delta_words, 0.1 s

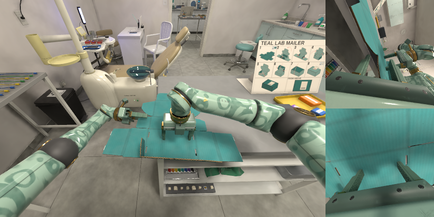R 59 429 286, 0 100 0, 100 0 -1, 95. L -83 439 406, 99 2 -13, -5 -87 -49, 53. Base. Head 0 43. Camera 1294, 0 68 73, 100 0 0

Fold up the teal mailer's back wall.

R right 1 down 6 near 1 tipright 1 open 1 L right 25 up 2 near 2 cw 1 tipleft 1 close 22
